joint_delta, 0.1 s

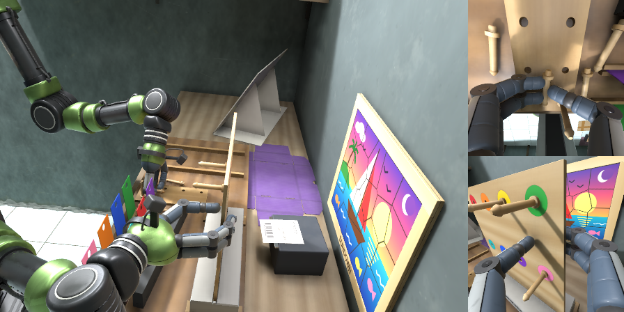R joints 41 20 87 94 -105 17, 636 -394 228, 91 41 0, 41 -91 0, 31, tips 0 -25 145, 12 23 147, -12 23 146. L joints -24 18 93 40 -101 110, 509 -46 25, 0 0 -100, -27 -96 0, 3, tips 0 10 129, 12 -10 130, -12 -10 131. Torso joints 585. Base. Camera 565 -845 614, 16 85 -50, 99 -13 9

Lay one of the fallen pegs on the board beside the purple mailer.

R500500500500500500499t500500500i500500500m500500500 L500504509502491508497t500498498i500502499m500502499 B500500500
